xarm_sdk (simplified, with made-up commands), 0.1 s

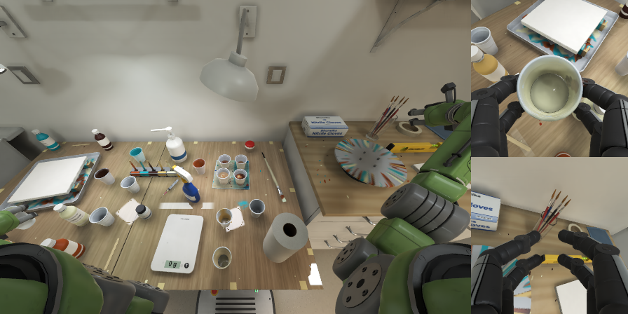R 625 -701 422, 79 -36 -50, -10 -88 47, 22, tips 18 -19 146, 18 19 146, -18 19 146, -18 -19 146. L 319 780 190, 48 52 -70, 73 -68 -1, 47, tips 19 31 146, 18 -31 147, -18 -29 146, -18 29 147. Base. Head 0 48. Camera 111 0 752, 67 0 -74, 0 -100 0
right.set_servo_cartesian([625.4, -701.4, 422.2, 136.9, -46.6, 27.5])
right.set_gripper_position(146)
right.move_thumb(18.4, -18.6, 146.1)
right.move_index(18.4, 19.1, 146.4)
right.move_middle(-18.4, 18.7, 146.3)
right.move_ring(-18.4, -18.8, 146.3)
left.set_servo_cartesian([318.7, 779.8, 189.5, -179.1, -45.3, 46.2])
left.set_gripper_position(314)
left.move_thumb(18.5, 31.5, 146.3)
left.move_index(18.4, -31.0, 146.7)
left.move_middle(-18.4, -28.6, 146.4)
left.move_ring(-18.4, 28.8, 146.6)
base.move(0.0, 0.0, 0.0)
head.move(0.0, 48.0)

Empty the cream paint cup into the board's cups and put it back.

right.set_servo_cartesian([625.4, -701.2, 422.4, 137.0, -46.6, 27.4])
right.set_gripper_position(145)
right.move_thumb(18.4, -18.4, 146.0)
right.move_index(18.4, 18.6, 146.1)
right.move_middle(-18.4, 19.1, 146.3)
right.move_ring(-18.4, -18.9, 146.3)
left.set_servo_cartesian([343.3, 733.5, 233.2, -179.6, -45.3, 37.6])
left.set_gripper_position(216)
left.move_thumb(18.5, 27.2, 145.5)
left.move_index(18.4, -24.1, 145.3)
left.move_middle(-18.4, -22.3, 145.2)
left.move_ring(-18.4, 22.4, 145.3)
